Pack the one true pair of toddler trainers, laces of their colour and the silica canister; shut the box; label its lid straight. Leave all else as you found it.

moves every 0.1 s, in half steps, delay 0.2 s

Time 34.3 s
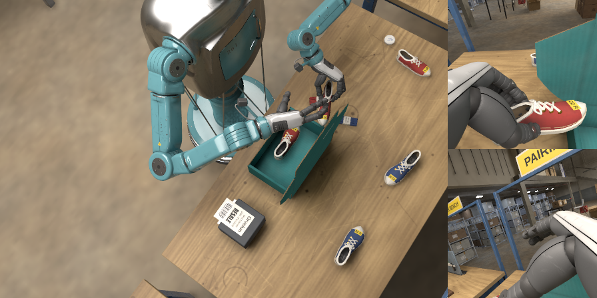C571 R522810382554535577584466457096t515488623i521606624m504606625e416844349 L542867403490584447402500519022t515474624i520439625m504436624e563831491

L448514407500532500500e473500433
L452510417497528500500e474498443
L463508437497522500500e479498457
L479506460498514501500e486500472
hold
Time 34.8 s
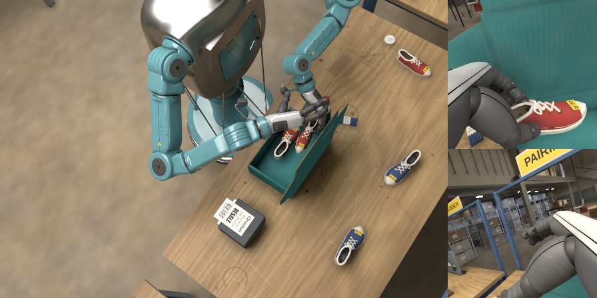C571 R522810382554535577584466457096t515488623i521606624m504606625e416844349 L527871380475584452411500546022t515474624i520439625m504436624e557831475

L500500497
hold
hold
L500526500
L498552501
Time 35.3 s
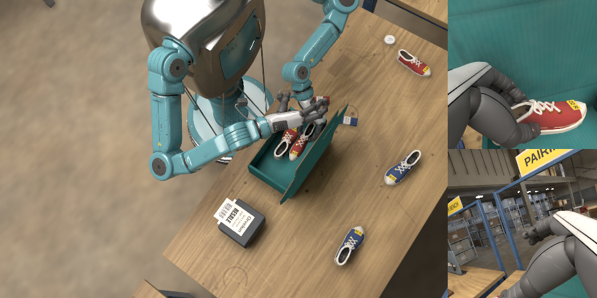C571 R522810382554535577584466457096t515488623i521606624m504606625e416844349 L526871376473584453413500549021t515474624i520439625m504436624e556831473

L498572501e485534508
L501574502e484532506
L500568503e484530506
L498556501e486526505
L498542501
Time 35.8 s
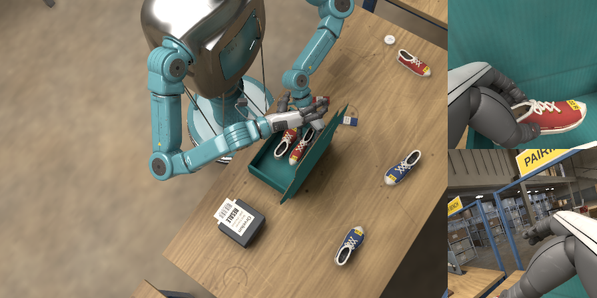C571 R522810382554535577584466457096t515488623i521606624m504606625e416844349 L526888376473584453413500549021t515474624i520439625m504436624e552839475

L500528500
L501516502
hold
hold
hold
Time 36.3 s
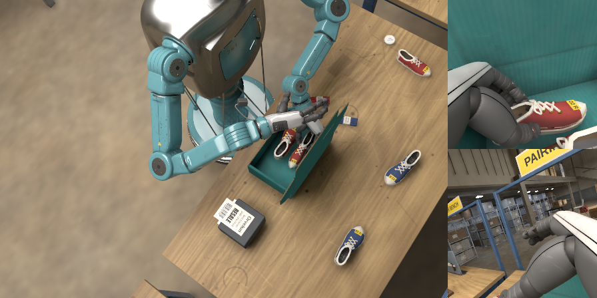C571 R522810382554535577584466457096t515488623i521606624m504606625e416844349 L525895376473584452413500549021t515474624i520439625m504436624e550843475

L500500500t500489497i500507497m500503499
Lt500501500i500501500m500501500
Li500499500m500499500
Lt500501500i500498500m500498500
Lt500501500i500498500m500498500
Li500497500m500497500
Lt500506500i500489500m500492500
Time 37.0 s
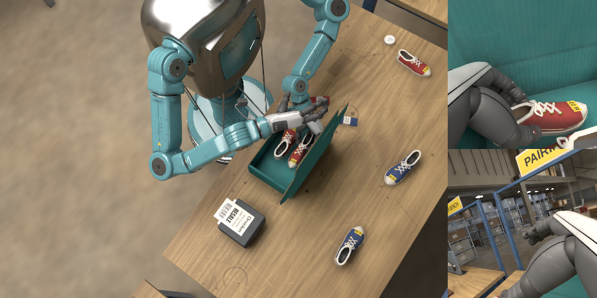C571 R522810382554535577584466457096t515488623i521606624m504606625e416844349 L525895376473584452413500549027t515478624i521437625m504434624e550843475

Lt501506500
Lt500504500
Lt500499500
Re492486491
Re479462479
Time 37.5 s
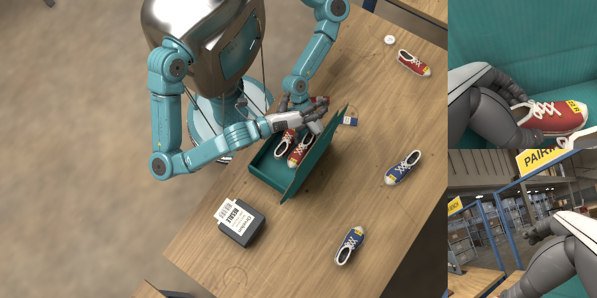C571 R522810382554535577584466457096t515488623i521606624m504606625e416844349 L525895376473584452413500549042t515483624i521426625m504426625e550843475

Re471444473 Lm500500501
Re472438474
Re477440477
Re483442480
Re486446483
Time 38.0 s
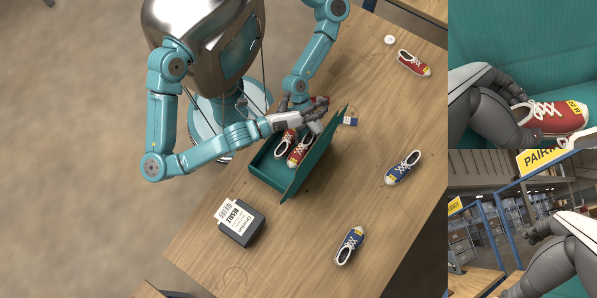C571 R522810382554535577584466457096t515488623i521606624m504606625e410831343 L525895376473584452413500549041t515481624i521425625m504425625e550842475

Re488450486
Re491454489
Re493458492
R500504503505500503500 L500484500
R502510506515500508500 L500462500
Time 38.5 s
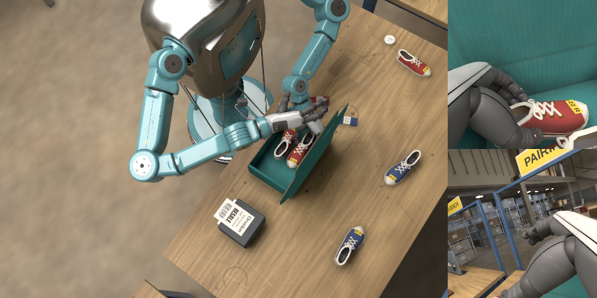C571 R522810382554535577584466457096t515488623i521606624m504606625e407818340 L525895376473584452413500549041t515481624i521425625m504425626e550843475

R504516510525500513500 L500434500e519468494
R505518512530498516500 L501412502e525454492
R503520513533498519500 L510416523502500499500e532456512
R503522513534500521500 L522440555502502499500e540468545
R503520516536500519500 L533468583502502499500e545478575
